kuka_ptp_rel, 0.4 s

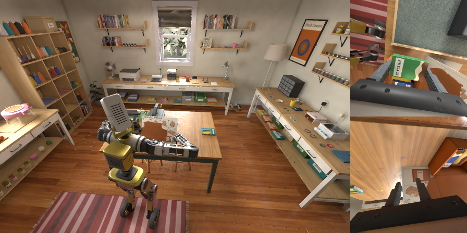R joints 69 79 -90 120 62 -38 21, 445 -268 150, 53 31 -79, -51 86 0, 38. L joints 64 40 -75 113 71 -96 -8, 387 137 143, 0 0 -100, 98 21 0, 83. Torso joints 434. Base. Camera -634 -618 1234, 79 25 -56, 31 -95 0

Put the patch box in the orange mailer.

R: PTP_REL {A1 0.04, A2 -0.03, A3 0.03, A4 0.09, A5 -0.08, A6 -0.12, A7 0.12}
L: PTP_REL {A1 0.54, A2 -13.51, A3 -3.85, A4 -10.72, A5 -3.06, A6 1.43, A7 2.58}
L: GRIP(77.2)
